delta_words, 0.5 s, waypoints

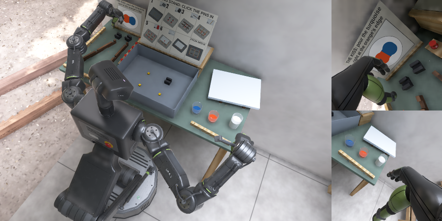R 359 994 458, 0 100 0, 46 0 89, 96, tips 15 -12 123, 21 106 124, 4 106 125, -13 107 122, -28 104 102. L -267 1083 1387, -19 97 12, -55 0 -83, 53, tips 15 -13 124, 24 -81 126, 6 -81 125, -10 -40 66, -21 -39 59. Base. Camera 2002, 5 84 55, 100 -6 0

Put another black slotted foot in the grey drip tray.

R right 0 tipaway 0 L left 3 down 99 away 9 tipaway 1 tipleft 1 close 1t500500500i500500499m500500500r500500500l500500499 B500500500
